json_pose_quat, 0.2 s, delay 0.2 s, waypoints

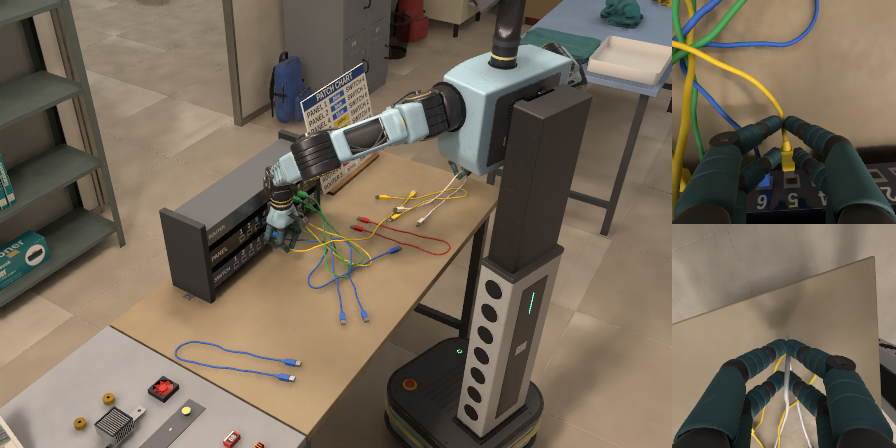R 324 -238 57, 0 0 -100, -100 -3 0, 0, tips 19 -3 131, 19 8 132, -19 5 131, -19 -4 131. L 364 447 67, 0 0 -100, -22 97 0, 0, tips 18 7 132, 19 -9 132, -19 -8 130, -19 15 130. Base. Camera -889 1259 1219, 63 -50 -59, -62 -78 0
{"right": {"position": [0.324, -0.238, 0.057], "rotation": [0.000, -0.718, 0.696, 0.000], "gripper": 0.000, "thumb": [0.019, -0.003, 0.131], "index": [0.019, 0.008, 0.132], "middle": [-0.019, 0.005, 0.131], "ring": [-0.019, -0.004, 0.131]}, "left": {"position": [0.364, 0.447, 0.067], "rotation": [0.000, 0.113, -0.994, 0.000], "gripper": 0.000, "thumb": [0.018, 0.007, 0.132], "index": [0.019, -0.009, 0.132], "middle": [-0.019, -0.008, 0.130], "ring": [-0.019, 0.015, 0.130]}, "base": [0.000, 0.000, 0.000]}

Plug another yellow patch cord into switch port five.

{"right": {"rotation": [0.001, -0.722, 0.692, 0.000], "thumb": [0.019, 0.029, 0.107], "index": [0.019, -0.037, 0.092], "middle": [-0.019, -0.037, 0.093], "ring": [-0.019, 0.037, 0.093]}, "left": {"position": [0.370, 0.451, 0.065], "thumb": [0.019, -0.026, 0.107], "index": [0.019, 0.034, 0.094], "middle": [-0.019, 0.033, 0.096], "ring": [-0.019, -0.028, 0.098]}}
